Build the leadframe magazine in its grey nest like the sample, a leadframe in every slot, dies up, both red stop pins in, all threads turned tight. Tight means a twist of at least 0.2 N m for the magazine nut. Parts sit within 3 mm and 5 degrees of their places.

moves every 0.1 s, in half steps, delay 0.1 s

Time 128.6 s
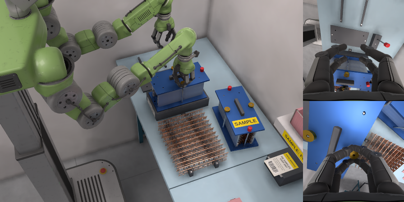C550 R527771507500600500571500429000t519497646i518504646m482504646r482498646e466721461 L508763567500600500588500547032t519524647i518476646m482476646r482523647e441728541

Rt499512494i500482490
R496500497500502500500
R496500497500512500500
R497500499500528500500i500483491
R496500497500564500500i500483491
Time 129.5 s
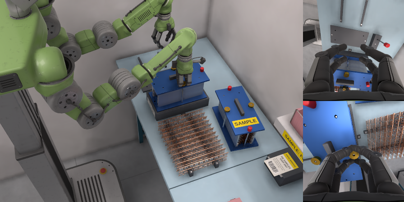C550 R527771507500600500503500400000t519497646i518504645m482505646r482498646e466725461 L509763567500600500588500547032t519524647i518476646m482476646r482523647e441728541

R496500497500622500500t500513493m500481490r500519490
R496500497500622500500t500511494i500484492m500482491r500517491
R496500497500622500500m500483491r500516491
R496498497500622500500m500482491r500517491e507506505 Le505502502
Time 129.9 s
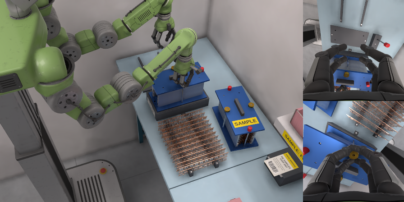C550 R527771507500600500426500433000t519496646i518503645m482505646r482498646e467730462 L508763567500600500588500547032t519524647i518476646m482476646r482523647e441728541

R497498499500620500500t499513493i500484491m500481490
R497498499500620500500t499514493i500483491r500518490
R497498499500622500500
R497500499500622500500
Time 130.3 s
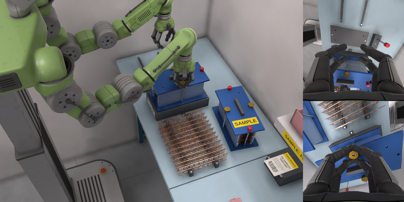C550 R527771507500600500403500524000t519494647i518504645m482506646r482498646e468734463 L508763567500600500588500547032t519524647i518476646m482476646r482523647e441728541

R497500499500620500500r500519490
R496498497500620500500i500483491m500481490r500517490
R496498497500622500500
R496498497500622500500m500481490r500517491
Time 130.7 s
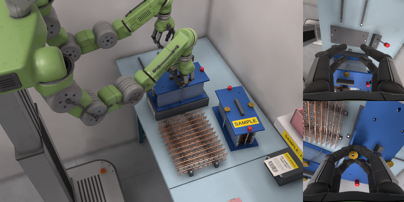C550 R527771507500600500446500584000t519494647i518504646m482506647r482498646e469736463 L508763567500600500588500547032t519524647i518476646m482476646r482523647e441728541

R496498497500620500500r500517491
R496498497500620500500
R496498497502620499500r500516491
R496498497502622499500
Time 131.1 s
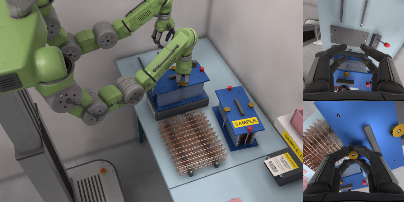C550 R527771507500600499529501596000t519494647i518504646m482506647r482498646e469737464 L508763567500600500588500547032t519524647i518476646m482476646r482523647e441728541

R496498497500622500500
R496498497500622500500
R495498498500622500500
R495498498502620499500i500482491m500479489r500519490
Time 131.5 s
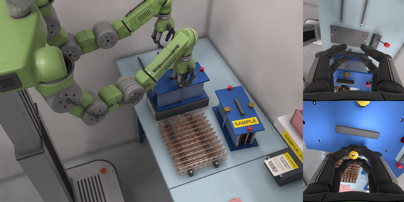C550 R527772507500600500592500539000t519494647i518504646m482507647r482498646e469737464 L508763567500600500588500547032t519524647i518476646m482476646r482523647e441728541

R496498497502612499500
R496498497500574500500
R497498499500530500500i500483491m500479489r500517490
Rt500512494i500486493m500482491r500514492
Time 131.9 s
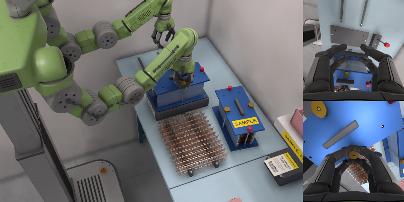C550 R527772507500600500597500475000t519494647i518504646m482508647r482498646e469737464 L508763567500600500588500547032t519524647i518476646m482476646r482523647e441728541

Rt500511495i500488495m500484493r500512494
Rt500512494i500487494m500483492r500514493
R497498499500494500500t499507496i500492496m500488494r500508496
R497498499500482500500t499499498i500501499m500498497r500497499
R496498497500442500500t499493499i500508500m500505499r500490500
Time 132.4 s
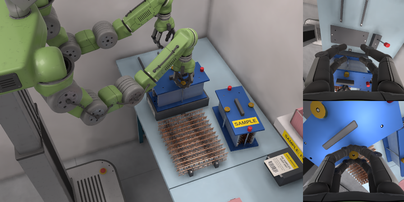C550 R527771507500600500598500478000t519494647i518505646m482508647r482497646e469737464 L508763567500600500588500547032t519524647i518476646m482476646r482523647e441728541

R496498497500400500500t500493500i500509501m500506500r500489501
R496496500500380500500
R497496499500376500500m500503500
R496498497500376500500t500499500m500501500
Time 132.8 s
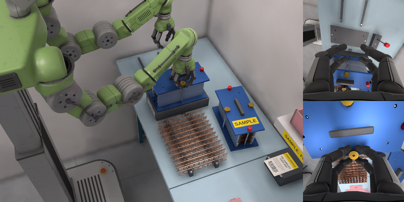C550 R527771507500600500593500536010t518487647i518512646m482513647r482488646e469735463 L508763567500600500588500547032t519524647i518476646m482476646r482523647e441728541

R498498496500376500500
R498498496500374500500
R499498498500374500500
R497498499501376502500
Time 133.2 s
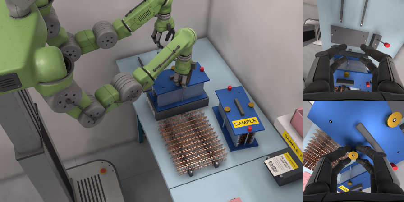C550 R527771507500600500530500595012t518486647i518514647m482514647r482486647e467731462 L508763567500600500588500547032t519524647i518476646m482476646r482523647e441728541

R497498499500376500500
R498498496500376500500
R496498497500376500500
R498498496500376500500
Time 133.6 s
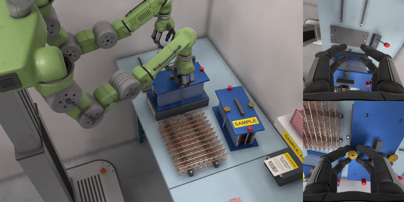C550 R527771507500600500445500583012t518486647i518514647m482514647r482486647e467727462 L508763567500600500588500547032t519524647i518476646m482476646r482523647e441728541

R496498497500374500500
R497498499500374500500
R497498499500376500500e503488501
R499498498500376500500e503496501
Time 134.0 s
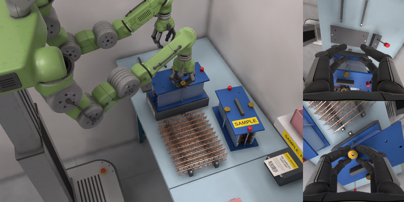C550 R527771507500600500400500509012t518486647i518514647m482514647r482486647e466722461 L508763567500600500588500547032t519524647i518476646m482476646r482523647e441728541

R498498496500376500500e503498501
R498498496500374500500e503500501
R498500496500374500500e503502501
R496500497500376500500e503500501
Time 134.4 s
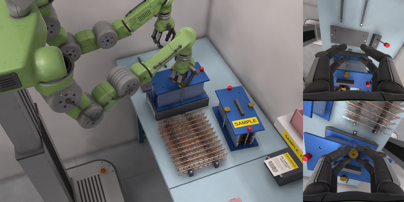C550 R527771507500600500431500428012t518486647i518514647m482514647r482486647e466721461 L508763567500600500588500547032t519524647i518476646m482476646r482523647e441728541

R496498497500376500500e503500501
R497498499500374500500e505502502
R499498498501374502500e505500502
R499498498501374502500e505498502
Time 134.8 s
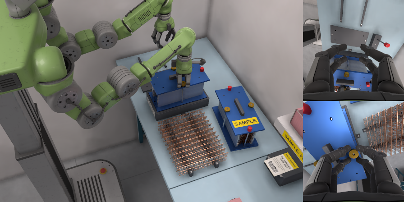C550 R527771507500600500513499401012t518486647i518514647m482514647r482486647e466722461 L508763567500600500588500547032t519524647i518476646m482476646r482523647e441728541

R498498496500384500500
R496500497500426500500
R496498497500470500500
hold
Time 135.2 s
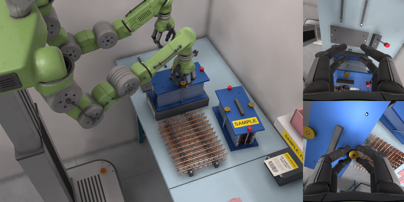C550 R527771507500600499577500437012t518486647i518514647m482514647r482486647e466720461 L508763567500600500588500547032t519524647i518476646m482476646r482523647e441728541

hold
R499500498502504499500t500503500i500497500m500497500r500503500
R499498498502508499500t500505500i500495500m500495500r500505500
R498498496500510500500t500505500i500495500m500495500r500505500
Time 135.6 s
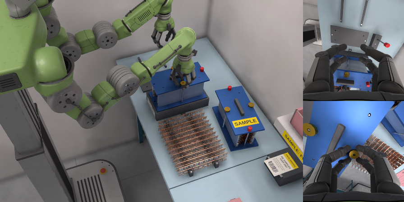C550 R527771507500600500579500438011t518487647i518514647m482514647r482486647e466720461 L508763567500600500588500547032t519524647i518476646m482476646r482523647e441728541

R496498497500512500500t500505500i500495500m500495500r500506500
R497500499500514500500t500505500i500495500m500495500r500506500
R497500499500524500500t500501499i500499499m500499499r500502499
R497498499500560500500t500505498i500492497m500493497r500507497
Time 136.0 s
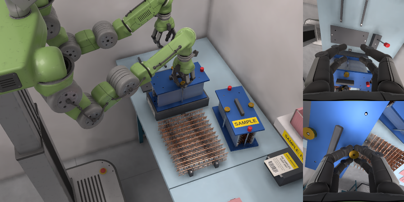C550 R527771507500600500573500432000t518493647i518508647m482508647r482492647e466721461 L508763567500600500588500547032t519524647i518476646m482476646r482523647e441728541

R496498497500598500500t500510495i500485493m500485493r500514493
R498498496500618500500t500514494i500479490m500478490r500520490
R498498496500622500500t500514493m500479490
R496498497500624500500
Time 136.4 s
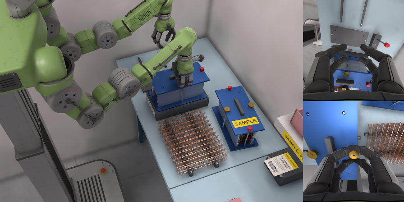C550 R527771507500600500522500402000t519494646i518505646m482506646r482495646e466724461 L509763567500600500588500547032t519524647i518476646m482476646r482523647e441728541

R496498497500624500500
R496498497500624500500
R495498498500622500500
R496498500499622498500e505510506
